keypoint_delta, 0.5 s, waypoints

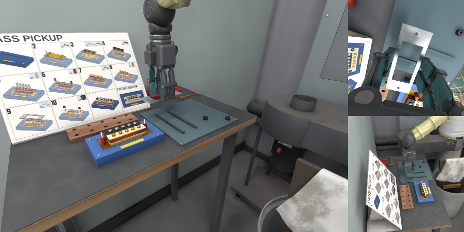R -38 187 557, 1 100 1, 65 0 -76, 51. Camera 274, 0 44 90, 100 -1 0

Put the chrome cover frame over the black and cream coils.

R435501379507500494492499506
